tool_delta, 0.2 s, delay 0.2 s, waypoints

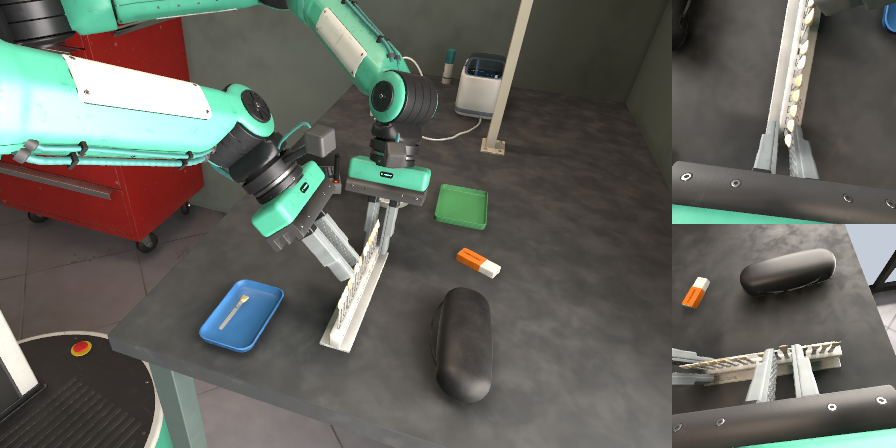R 27 365 435, 64 74 -21, -31 0 -95, 17. L 78 416 544, -11 94 -33, -95 0 32, 12. Camera 438, 3 58 82, 100 -4 0

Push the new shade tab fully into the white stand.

R501501498500496500500 L500500500500500500488
